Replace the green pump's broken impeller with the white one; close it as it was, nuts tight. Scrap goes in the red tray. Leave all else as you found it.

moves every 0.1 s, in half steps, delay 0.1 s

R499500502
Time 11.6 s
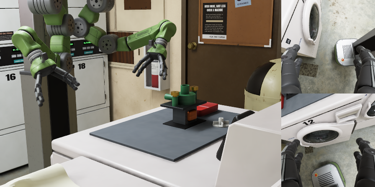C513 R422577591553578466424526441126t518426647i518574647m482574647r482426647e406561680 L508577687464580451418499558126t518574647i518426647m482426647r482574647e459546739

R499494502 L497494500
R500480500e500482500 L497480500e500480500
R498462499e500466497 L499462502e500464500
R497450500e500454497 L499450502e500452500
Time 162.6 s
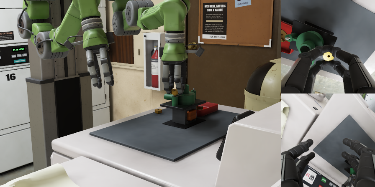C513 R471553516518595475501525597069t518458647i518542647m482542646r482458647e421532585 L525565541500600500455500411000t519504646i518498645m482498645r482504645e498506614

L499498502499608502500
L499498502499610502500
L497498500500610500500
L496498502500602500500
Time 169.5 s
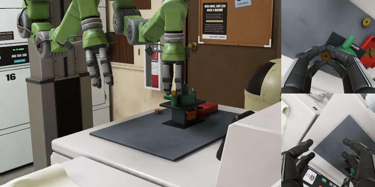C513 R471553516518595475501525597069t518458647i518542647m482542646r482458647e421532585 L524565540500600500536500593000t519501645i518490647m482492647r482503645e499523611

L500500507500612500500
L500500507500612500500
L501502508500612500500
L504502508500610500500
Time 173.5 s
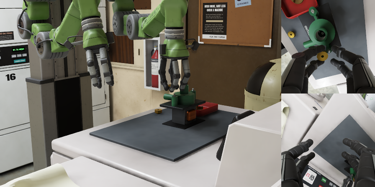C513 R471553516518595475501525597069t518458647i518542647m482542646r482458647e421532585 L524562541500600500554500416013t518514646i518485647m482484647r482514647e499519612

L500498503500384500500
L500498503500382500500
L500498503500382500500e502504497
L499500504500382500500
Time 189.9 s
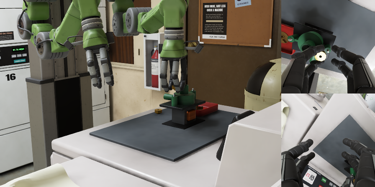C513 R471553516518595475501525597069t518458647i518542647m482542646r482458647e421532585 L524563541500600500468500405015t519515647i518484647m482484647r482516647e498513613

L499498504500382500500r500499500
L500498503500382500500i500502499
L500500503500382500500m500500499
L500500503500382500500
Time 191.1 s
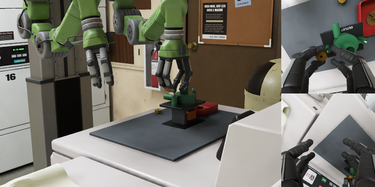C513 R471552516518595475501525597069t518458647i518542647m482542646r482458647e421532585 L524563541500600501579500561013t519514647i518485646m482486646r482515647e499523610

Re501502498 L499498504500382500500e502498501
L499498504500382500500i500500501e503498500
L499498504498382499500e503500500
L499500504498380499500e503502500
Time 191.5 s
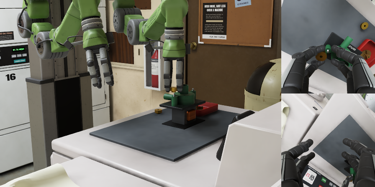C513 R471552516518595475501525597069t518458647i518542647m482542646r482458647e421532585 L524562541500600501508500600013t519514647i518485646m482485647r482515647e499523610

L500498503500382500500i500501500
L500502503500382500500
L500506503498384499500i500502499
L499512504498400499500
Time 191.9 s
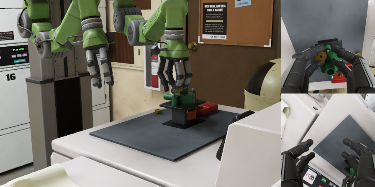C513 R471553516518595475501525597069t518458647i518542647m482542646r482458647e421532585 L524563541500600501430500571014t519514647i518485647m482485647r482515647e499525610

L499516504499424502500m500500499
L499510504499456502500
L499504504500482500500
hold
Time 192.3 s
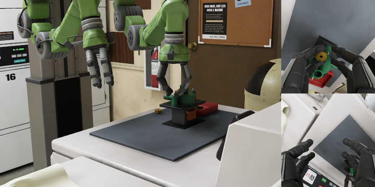C513 R471553516518595475501525597069t518458647i518542647m482542646r482458647e421532585 L524566541500600500402500522013t519514647i518486647m482486646r482515647e499529610

hold
Lt500498500i500503500m500500501r500498500
L500496503498504499500t500495500i500506500m500503501r500495500
Lt500495500r500495500
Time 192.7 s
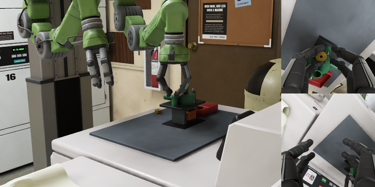C513 R471553516518595475501525597069t518458647i518542647m482542646r482458647e421532585 L524566541500600500402500521012t519514647i518486647m482486646r482515647e499529610

L498498503500506500500t500495500i500506500m500505500r500495500
L496498505500508500500t500495500i500507499m500506500r500494500
L496498505500512500500t500495500i500508499m500507499r500494500
L496500505500518500500m500507499
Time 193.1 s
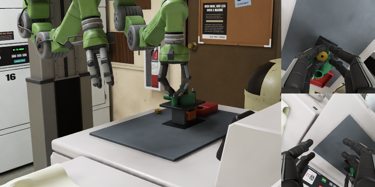C513 R471553516518595475501525597069t518458647i518542647m482542646r482458647e421532585 L524566541500600500403500525003t519507647i518489648m482488648r482509647e499529610

L495500504500528500500t500497499i500509497m500507497r500495498
L495500504500546500500t500493497i500515494m500513495r500490496
L494500505500568503500t500491495i500519491m500517492r500487493
L494502505502588501500t500492496i500517492m500515493r500488494
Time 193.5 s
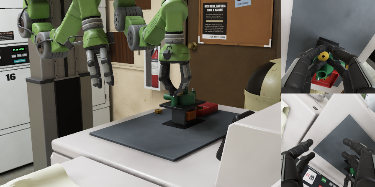C513 R472553516518595475501525597069t518458647i518542647m482542646r482458647e421532585 L525566541501600499410501544000t519504646i518491648m482491647r482504646e499529610

L494502505502600501500t500498499i500509496m500507497r500497498
L494502505502606501500i500509496m500508497
L495502506500608500500m500507497
L495500506500608500500t500498499
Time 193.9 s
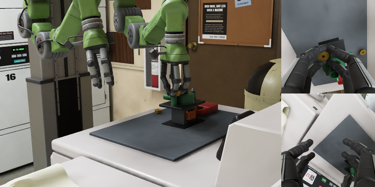C513 R471553516518595475501525597069t518458647i518542647m482542646r482458647e421532585 L524566541500600500458500591000t519503646i518491648m482491647r482504646e499527610

L497500508502608501500
L498500506502608501500
L500502507500608500500
L501502508500606500500i500509497
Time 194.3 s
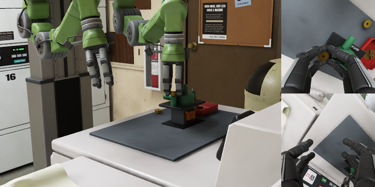C513 R471553516518595475501525597069t518458647i518542647m482542646r482458647e421532585 L524566540500600500542500591000t519504646i518491648m482491647r482504646e499524611

L501502508500606500500
L504500508500608500500
L504502508500608500500m500508497
L505502506501608498500i500509496
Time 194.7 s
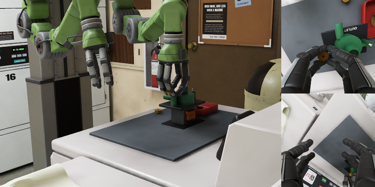C513 R471553516518595475501525597069t518458647i518542647m482542646r482458647e421532585 L523566540499600500589501546000t519504646i518491648m482491647r482504646e499522612

L505502506501604498500
L505500506501592498500
L505500506500578500500
L505502504500560500500
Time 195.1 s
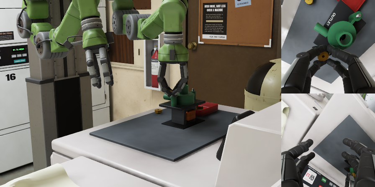C513 R471553516518595475501525597069t518458647i518542647m482542646r482458647e421532585 L523566541500600500597500476000t519504646i518491648m482491647r482504646e498519612

L505502504498544499500t500498499
L505500504500526497500
hold
Li500508497
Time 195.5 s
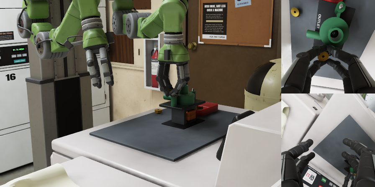C513 R471552516518595475501525597069t518458647i518542647m482542646r482458647e421532585 L523566541500600500584500446000t519504646i518491648m482491647r482504646e498518613

L505500504500500500500
L505500504500502500500
L506498502500512500500
L504498501498522499500
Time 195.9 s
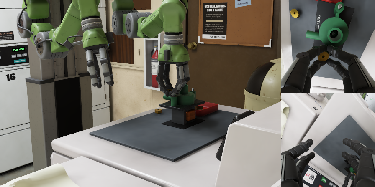C513 R471553516518595475501525597069t518458647i518542647m482542646r482458647e421532585 L523566541500600501583501445000t519504646i518491648m482491647r482504646e498517612

L503500502498526499500
L505502504500524500500
L505500504500514500500
hold
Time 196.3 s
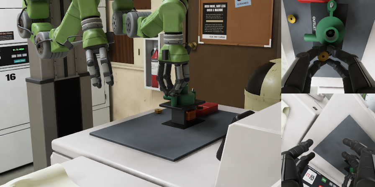C513 R471552516518595475501525597069t518458647i518542647m482542646r482458647e421532585 L523566541500600501573501432000t519504646i518491648m482491647r482504646e498517612

hold
hold
L503498502498512499500
L503498502498524499500
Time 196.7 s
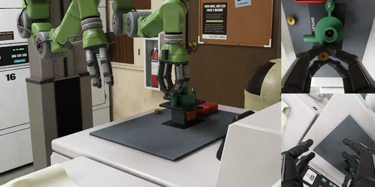C513 R471553516518595475501525597069t518458647i518542647m482542646r482458647e421532585 L523566541499600501572501430000t519504646i518491648m482491647r482504646e498517613

L503500502501528498500
L503500502501524498500t500498499
L504498501500514500500
L503498502498506499500
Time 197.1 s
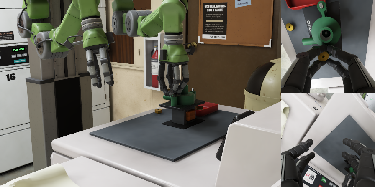C513 R471552516518595475501525597069t518458647i518542647m482542646r482458647e421532585 L523566541500600501559501419000t519504646i518491648m482491647r482504646e498516613

hold
L503500502
L504500501500500500500t500498499
L503498502t500499499i500507497m500507497r500497499
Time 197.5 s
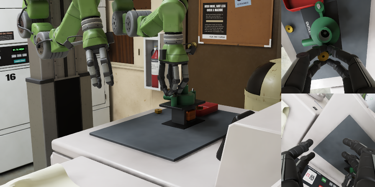C513 R471552516518595475501525597069t518458647i518542647m482542646r482458647e421532585 L523566541500600500557500418000t519504646i518491648m482491647r482504646e498516613

L503496502t500504500i500502498m500503498r500502500
L503492502t500509500i500496499m500497499r500508501
L503482502t500511500i500493499m500494499r500511500
L502478501500490500500i500493500m500494500
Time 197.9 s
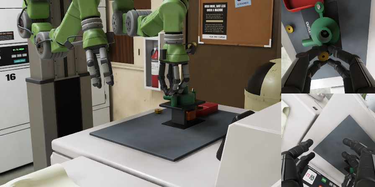C513 R471553516518595475501525597069t518458647i518542647m482542646r482458647e421532585 L524566541500600501557501418001t519508646i518491647m482490647r482506646e498516613

L500484503500464500500t500504500i500495500m500494500r500505500
L498492503500440500500i500497500
L499502504500428500500t500499500m500498500
L499508504500428500500i500500499
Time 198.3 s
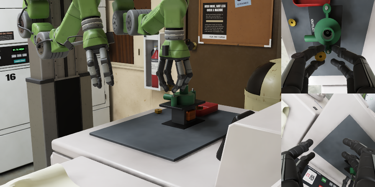C513 R471553516518595475501525597069t518458647i518542647m482542646r482458647e421532585 L524563541500600501574500433016t518516646i518483647m482484646r482514646e498515612

L499516504500432500500i500502500m500500501
L500516503500446500500m500501501
L500510503500470500500i500503500
Lm500502500
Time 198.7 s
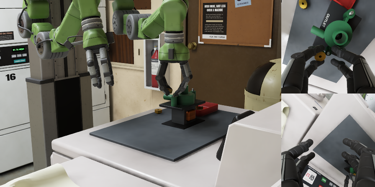C513 R471553516518595475501525597069t518458647i518542647m482542646r482458647e421532585 L524566541500600501597500474015t518515646i518484647m482484647r482514646e499519612

hold
hold
Lt500497501i500505500m500506500r500497501
L500498503500502500500t500496501r500496501
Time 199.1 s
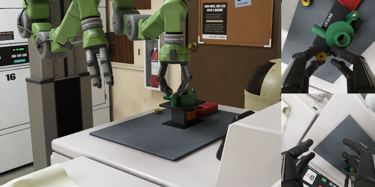C513 R471553516518595475501525597069t518458647i518542647m482542646r482458647e421532585 L524566541500600500598500478013t518515646i518486647m482485647r482514646e499520612

L499498502500504500500t500496500i500505500m500506499r500495500
L499498502498506499500t500494500i500506500m500507499r500494500
L502500501498508499500t500495500i500506500m500507499r500494500
L503500502500510500500t500495500i500507499r500494500
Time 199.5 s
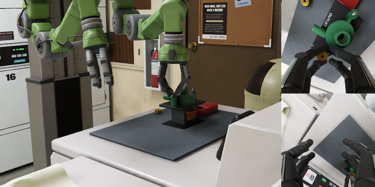C513 R471553516518595475501525597069t518458647i518542647m482542646r482458647e421532585 L524566541500600500597500475004t519509647i518489648m482490647r482509647e498519612

L503500502500518500500t500498499i500507497m500506498r500496498
L503500502500528500500t500494497i500514494m500512495r500491496
L503500502500548500500t500491495i500519491m500518491r500486492
L503500502500564500500t500489495i500521490m500521490r500484492
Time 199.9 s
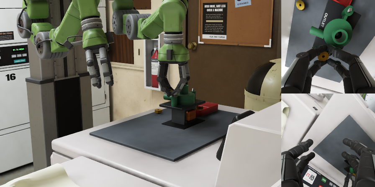C513 R471552516518595475501525597069t518458647i518542647m482542646r482458647e421532585 L523566541500600500592500460000t519504646i518492647m482492647r482504646e498519612

L503500502498568499500t500496499i500511496m500511496r500493497
L504500501498564499500t500499500i500508497m500508497r500496499
L504502501500564500500i500507497m500507497r500497499
L504500501500566500500t500499499
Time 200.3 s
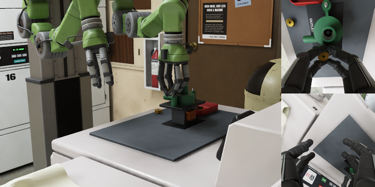C513 R471552516518595475501525597069t518458647i518542647m482542646r482458647e421532585 L523566541500600500564500423000t519504646i518492648m482492648r482504646e498517612

L503500502500558500500
L503500502498544499500
L502500501498524499500
L502500501
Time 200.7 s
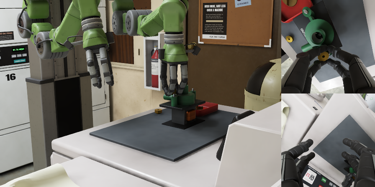C513 R471553516518595475501525597069t518458647i518542647m482542646r482458647e421532585 L524566541500600500532500405000t519505646i518492647m482491648r482504646e498515613

hold
L502500501500502500500
hold
hold
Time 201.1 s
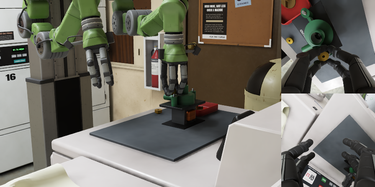C513 R471552516518595475501525597069t518458647i518542647m482542646r482458647e421532585 L524566541500600500530500405000t519505646i518492647m482492648r482504646e498515613

L503496500r500497498
L502494501t500501500i500504498m500504498r500500499
L502486501t500506501i500498499m500498499r500507500
L500480500500494500500t500509500i500494499m500493499r500510500
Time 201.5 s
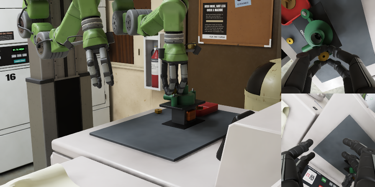C513 R471553516518595475501525597069t518458647i518542647m482542646r482458647e421532585 L524565541500600500530500404000t519506646i518492647m482492647r482505646e498515613

L499482502500472500500i500493500r500509501
L499490504500446500500t500505500i500493500m500493500
L499496504500430500500m500495500
L499498504500424500500t500500501m500497500r500501500
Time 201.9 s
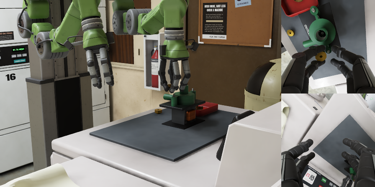C513 R471553516518595475501525597069t518458647i518542647m482542646r482458647e421532585 L524563540500600500559500419015t518515646i518484647m482484646r482515647e499515612

L499502504500422500500
L500508503500422500500
L500514503500428500500i500501500m500501500
L500516503500438500500r500499500
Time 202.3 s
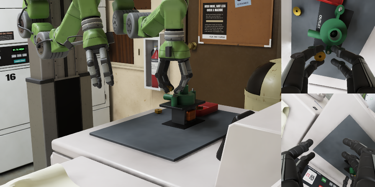C513 R471553516518595475501525597069t518458647i518542647m482542646r482458647e421532585 L524564541500600501590500456015t519514647i518483647m482483646r482515647e499517612

L498510503500462500500i500502500
Li500502500m500501501
Li500502500m500501501
Li500502500
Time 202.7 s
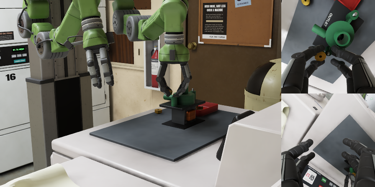C513 R471553516518595475501525597069t518458647i518542647m482542646r482458647e421532585 L524566541500600501598500478014t519514647i518484647m482484647r482514647e499520611

Li500502500m500501500
Lt500495500i500504500m500505500r500496500
L500498503t500494500i500506500m500507500r500495500
L500498503498502499500t500494500r500495500
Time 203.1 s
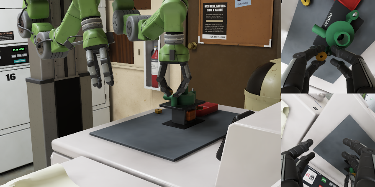C513 R471553516518595475501525597069t518458647i518542647m482542646r482458647e421532585 L524566541500600501597500478009t519512647i518487647m482487647r482513647e499520611

L500500503498504499500t500494500i500506500m500507499r500495500
L502500501500506500500i500507499m500507499r500495500
L503500502500508500500i500507499m500506499r500495500
L506500502500512500500t500496498i500508497m500508497r500495498
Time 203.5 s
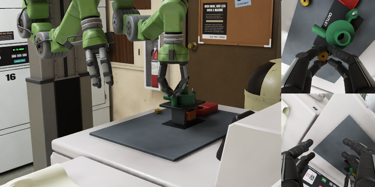C513 R471552516518595475501525597069t518458647i518542647m482542646r482458647e421532585 L523566540500600500597500475000t519505647i518490648m482492648r482507647e499520611

Re501502498 L506502502500520500500t500493497i500513495m500512495r500491496e502490501
L506500502498532499500t500490495i500517492m500517492r500487493
L505500504498552499500t500493497i500514494m500514494r500491496
L505502504500566500500t500498499i500508497m500507497r500497499
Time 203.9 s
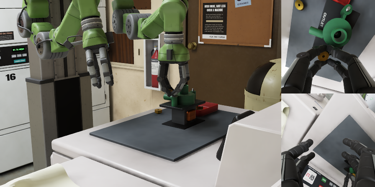C513 R471552516518595475501525597069t518458647i518542647m482542646r482458647e421532585 L523566540500600500591500458000t519502646i518491648m482493647r482504646e499519612

L506500502500566500500
L506500502498564499500t500499499i500507497r500497499
L506500502498566499500r500497498
L503502502501564498500i500508496
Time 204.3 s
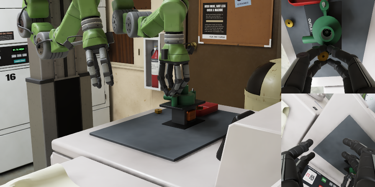C513 R471553516518595475501525597069t518458647i518542647m482542646r482458647e421532585 L524566540499600500561500421000t519504646i518491648m482492648r482505646e499517612

L503500502501554498500t500497499
L503500502498542499500i500508497m500508497
hold
L503500500498508499500
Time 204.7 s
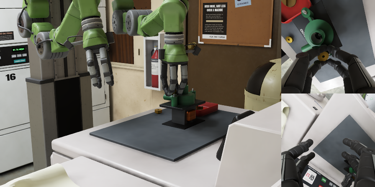C513 R471553516518595475501525597069t518458647i518542647m482542646r482458647e421532585 L524566541500600500531500405000t519504646i518491647m482492648r482505646e498515612

Lr500496499
hold
L502500501500500500500
L502498501t500499499i500507497r500497499
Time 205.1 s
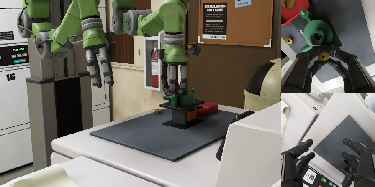C513 R471552516518595475501525597069t518458647i518542647m482542646r482458647e421532585 L524566541500600500530500404000t519503646i518491648m482492648r482505646e498515612

L503496500t500504499i500502498m500502498r500502499
L503490500t500509500i500496499m500496499r500507500
L502482501t500511500i500494499m500493499r500509500
L500480503500488500500t500508501i500494500
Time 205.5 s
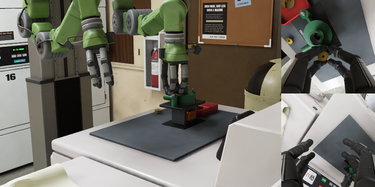C513 R471553516518595475501525597069t518458647i518542647m482542646r482458647e421532585 L524565540500600500530500404004t519509646i518489647m482491647r482509646e498515612

L499486504500462500500m500494500
L499492504500438500500t500500501i500498500
L499496504500424500500t500499500
L500500503500420500500
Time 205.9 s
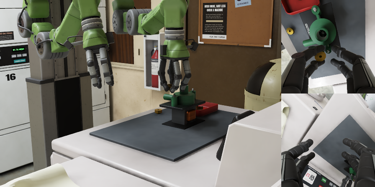C513 R471553516518595475501525597069t518458647i518542647m482542646r482458647e421532585 L524563540500600500557500418015t519515647i518484647m482484646r482514646e499514612

L500504503500418500500i500501499
L500510503500422500500
L500516503500430500500i500502499
L499514504500448500500i500502500m500500501
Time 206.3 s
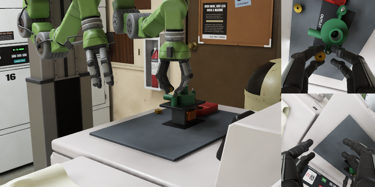C513 R471553516518595475501525597069t518458647i518542647m482542646r482458647e421532585 L524564540500600500593500462014t519514647i518484646m482484646r482514646e499518611

L499508504500474500500
Li500502500m500501500
hold
Lm500502499
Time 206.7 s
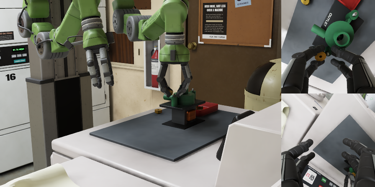C513 R471553516518595475501525597069t518458647i518542647m482542646r482458647e421532585 L524566540500600500598500479012t519514647i518486646m482484647r482514646e499520611

hold
Lt500495500i500505500m500505500r500496500
Li500504500
L499498502498502499500t500495500i500504500m500505500r500496500
